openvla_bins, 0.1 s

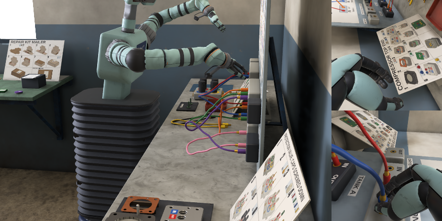R 324 -141 1864, 75 64 15, 23 -47 85, 6, tips 11 29 104, 18 46 105, 2 50 105. L 318 -461 2559, 62 72 30, -15 -27 95, 28, tips 13 -19 105, 18 -59 105, 3 -60 105. Base. Camera 659, -2 -96 -28

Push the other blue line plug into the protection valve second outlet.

128 128 128 128 128 128 0 128 128 128 128 128 128 128 128 128 128 128 128 128 128 128 114 128 135 129 126 120 129 128 136 121 128 128 128
